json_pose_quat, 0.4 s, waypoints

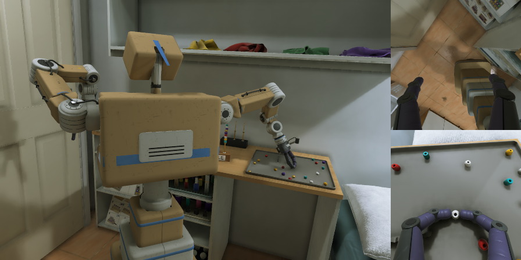R 36 -763 7, -46 -34 -82, -60 80 1, 13, tips 0 -16 130, 0 14 131. L 409 216 137, 0 0 -100, 0 -100 0, 126, tips 0 75 146, 0 -74 147. Base. Camera -936 276 521, 88 -41 -25, -41 -91 5
{"right": {"position": [0.036, -0.763, 0.007], "rotation": [0.284, 0.300, -0.906, 0.091], "gripper": 0.013, "thumb": [0.000, -0.016, 0.130], "index": [0.000, 0.014, 0.131]}, "left": {"position": [0.409, 0.216, 0.137], "rotation": [0.000, -1.000, 0.000, 0.001], "gripper": 0.126, "thumb": [0.000, 0.075, 0.146], "index": [0.000, -0.074, 0.147]}, "base": [0.000, 0.000, 0.000]}

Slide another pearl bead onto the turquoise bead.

{"right": {"gripper": 0.000, "thumb": [0.000, -0.012, 0.128], "index": [0.000, 0.005, 0.127]}}
